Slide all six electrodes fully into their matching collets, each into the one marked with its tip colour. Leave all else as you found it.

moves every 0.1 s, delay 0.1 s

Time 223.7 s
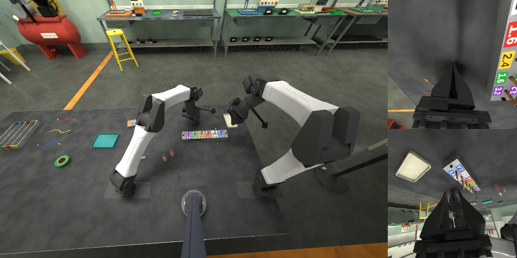C552 R550629359453586519456496410026 L508659385510599503467506406001 E500552

L499482500
L501476498499502501500
L500472492500506503500
L500461487505512503500
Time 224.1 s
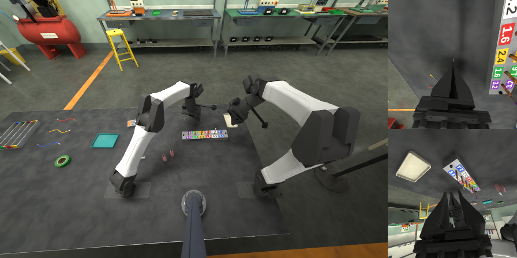C552 R550629359453586519456496410026 L508651386511599505467508406001 E500552

L500452484510517502500
L499451477513522502500
L499446474516525501500
L497447474519527501500
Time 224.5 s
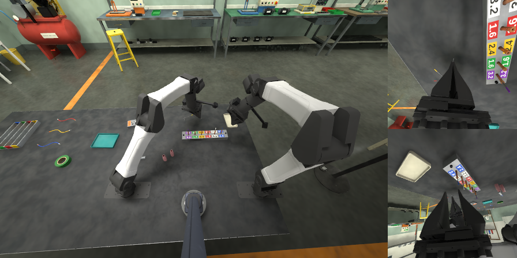C552 R550629359453586519456496410026 L509642382510599509455513412001 E500552

L496455477520528501500
L493466478520527502500
L492475480520527503500
L491479481520526503500
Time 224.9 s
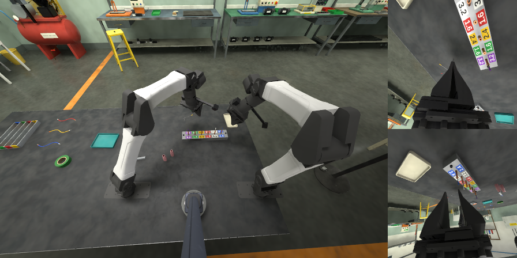C552 R550629359453586519456496410026 L507630373513597521436525427001 E500552

L491480482521526503500
L491479482522526503500
L489479483522526503500
L487481482522525504500
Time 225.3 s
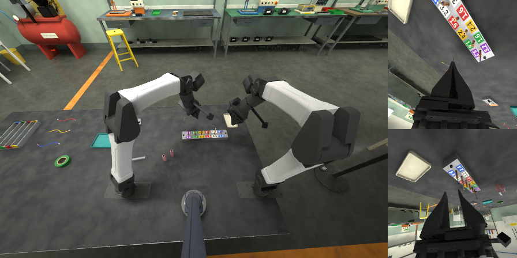C552 R550629359453586519456496410026 L503626365516594531420531448001 E500552

R497493499501499502500 L485484483522525504500
R486492501498500503500 L484488483522524505500
R472490503494502505500 L483491482521523505500
R453484506489505507500 L482493483522522506500
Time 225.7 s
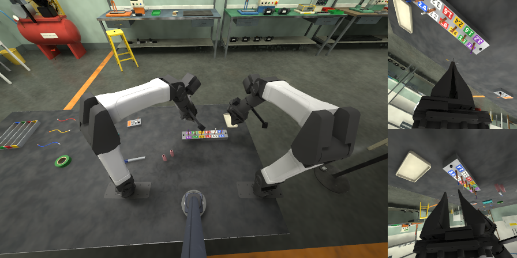C552 R550628359452586519456495410026 L497624358520588542410534472001 E500552

R434481506485507509500 L481495483522522506500
R424479500481509510500 L479497484522521507500
R420478492479511510500 L478499485522521507500
R420478484477513509500 L478501486522520507500
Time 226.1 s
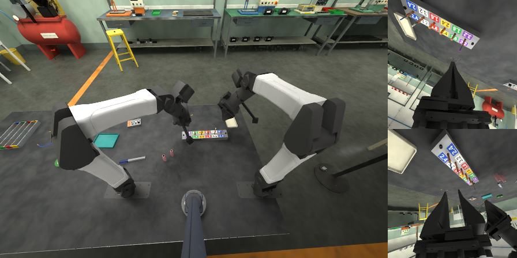C552 R532623363447584513455485412026 L491624351525582551405531496001 E500552

R421479479475513508500 L478503487522520507500
R421481474474513507500 L478505488523519508500
R422483471473512505500 L478506489523518508500
R423487466473512504500 L478508490523517508500
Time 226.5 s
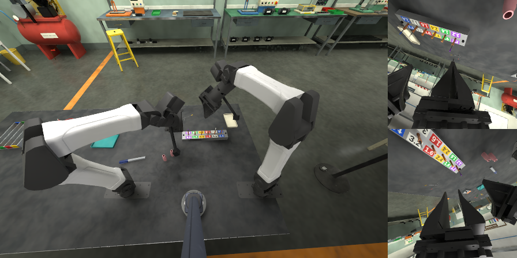C552 R508616360441581503451467420026 L483627344530575560405524518001 E500552

R425490463473511502500 L478509492522516508500
R429496464476510502500 L479510493521515508500
R436503468479509502500 L482510495520513507500
R454514476484508499500 L485509497518511506500
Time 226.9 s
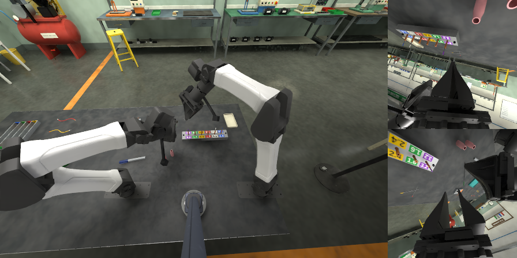C552 R486613351438578492447451431026 L476631340534566567407513535001 E500552

R470522486489507498500 L488507499515509505500
R483520495494506498500 L492504502512506504500
L495501503510505503500
hold
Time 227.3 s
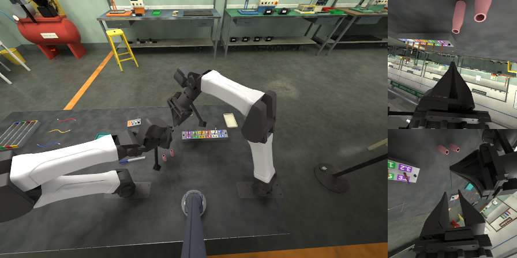C552 R478617345438577486444444439026 L472634338537560571410504544001 E500552

hold
hold
hold
hold
